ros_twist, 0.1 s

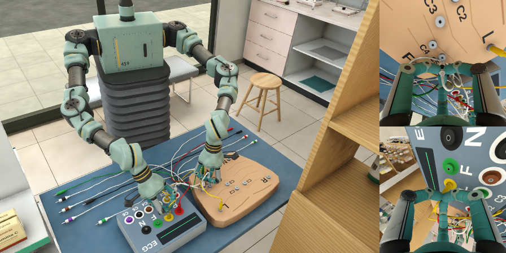R 732 -53 98, 40 39 -83, -90 33 -28, 1, tips 0 -9 133, 6 3 130, -8 6 134. L 640 140 82, 7 -8 -99, 97 24 5, 6, tips 0 11 132, 11 -7 133, -8 -5 133. Base. Camera 1313 -241 929, -73 32 -61, 37 93 4

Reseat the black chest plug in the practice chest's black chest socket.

right_twist: {linear: {x: 0.000, y: 0.000, z: 0.000}, angular: {x: 0.00, y: 0.00, z: 0.00}}
right_gripper: {position: 0.000}
right_thumb: {thumb_x: 0.000, thumb_y: 0.000, thumb_z: 0.000}
right_index: {index_x: 0.000, index_y: 0.000, index_z: 0.000}
right_middle: {middle_x: 0.000, middle_y: 0.000, middle_z: 0.000}
left_twist: {linear: {x: -0.012, y: -0.010, z: -0.016}, angular: {x: 0.04, y: 0.05, z: 0.00}}
left_gripper: {position: 0.005}
left_thumb: {thumb_x: 0.000, thumb_y: 0.030, thumb_z: 0.030}
left_index: {index_x: 0.040, index_y: -0.031, index_z: 0.060}
left_middle: {middle_x: -0.040, middle_y: -0.030, middle_z: 0.060}
cmd_vel: {linear: {x: 0.000, y: 0.000}, angular: {z: 0.00}}
